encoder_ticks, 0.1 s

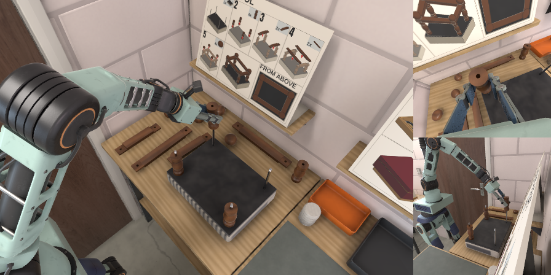R joints 16 31 40 114 -102 34 -72, 652 95 246, 71 -10 -70, -14 -99 0, 36. Torso joints 416. Base. Camera 215 -357 924, 42 46 -79, 73 -68 -1
2234,2400,2503,3341,891,2431,1230,36,416,0,0,2048

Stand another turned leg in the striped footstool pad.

2232,2409,2501,3336,895,2426,1219,0,416,0,0,2048
